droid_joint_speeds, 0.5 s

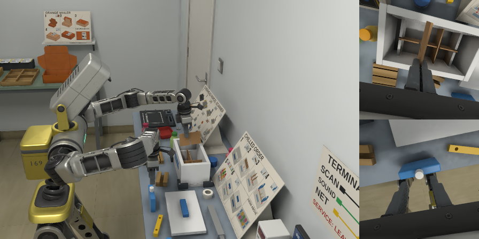R joints 117 27 -113 111 -71 73 -105, 381 -75 144, 0 0 -100, 2 -100 0, 40. L joints 94 27 -78 65 84 -100 37, 578 189 204, 10 0 -99, 0 -100 0, 2. Torso joints 423. Base. Camera 280 -1299 1019, 16 89 -44, 99 -16 3

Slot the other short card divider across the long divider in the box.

[-0.17, -0.03, -0.12, 0.02, -0.22, -0.17, 0.06, 0.64, -0.05, -0.02, -0.07, -0.06, 0.05, 0.05, -0.03, 1.00, 0.002, 0.000, 0.000, 0.000]
